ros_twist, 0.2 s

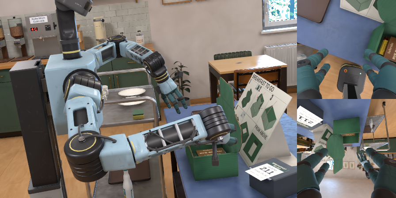R 426 -338 1082, 28 81 -52, -94 33 0, 76, tips 19 -45 131, 19 47 131, -19 47 131, -19 -47 131. L 449 170 1033, 37 7 -93, 18 -98 0, 73, tips 19 44 131, 19 -46 132, -19 -45 131, -19 45 131. Base. Camera 79 -1315 1511, 16 95 -27, 98 -19 -10

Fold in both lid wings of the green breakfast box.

right_twist: {linear: {x: 0.100, y: -0.043, z: -0.018}, angular: {x: -0.01, y: 0.00, z: 0.17}}
right_gripper: {position: 0.056}
right_thumb: {thumb_x: 0.000, thumb_y: 0.041, thumb_z: -0.001}
right_index: {index_x: 0.000, index_y: -0.034, index_z: -0.001}
right_middle: {middle_x: 0.000, middle_y: -0.034, middle_z: -0.001}
right_ring: {ring_x: 0.000, ring_y: 0.034, ring_z: -0.001}
left_twist: {linear: {x: -0.004, y: 0.064, z: 0.044}, angular: {x: -0.01, y: -0.01, z: -0.67}}
left_gripper: {position: 0.055}
left_thumb: {thumb_x: 0.000, thumb_y: -0.036, thumb_z: 0.000}
left_index: {index_x: 0.000, index_y: 0.030, index_z: 0.000}
left_middle: {middle_x: 0.000, middle_y: 0.032, middle_z: 0.000}
left_ring: {ring_x: 0.000, ring_y: -0.032, ring_z: 0.000}
cmd_vel: {linear: {x: 0.000, y: 0.000}, angular: {z: 0.00}}
